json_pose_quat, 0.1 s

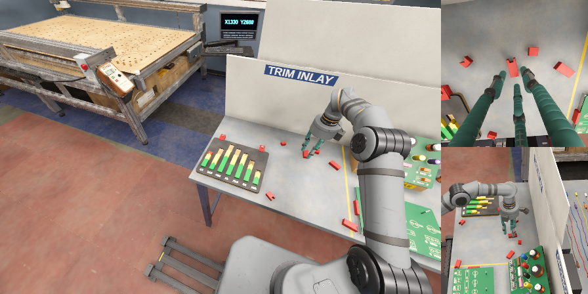R 634 -31 41, 1 -1 -100, 58 -82 1, 40. Base. Camera 12 196 674, 60 23 -77, 35 -94 0
{"arm": {"position": [0.634, -0.031, 0.041], "rotation": [0.005, 0.953, 0.302, 0.004], "gripper": 0.040}, "base": [0.000, 0.000, 0.000]}

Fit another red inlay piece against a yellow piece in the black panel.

{"arm": {"position": [0.633, -0.030, 0.034], "rotation": [0.005, 0.955, 0.298, 0.004]}}
